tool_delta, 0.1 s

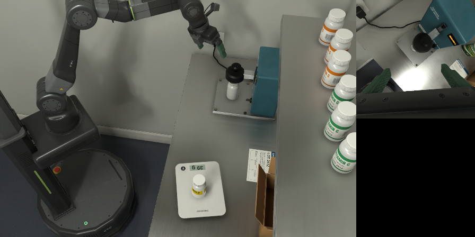R 100 971 1049, 36 93 4, 68 -23 -69, 110. Camera 1278, -2 80 60, 100 3 0

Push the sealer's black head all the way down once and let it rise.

R498498499500500500500
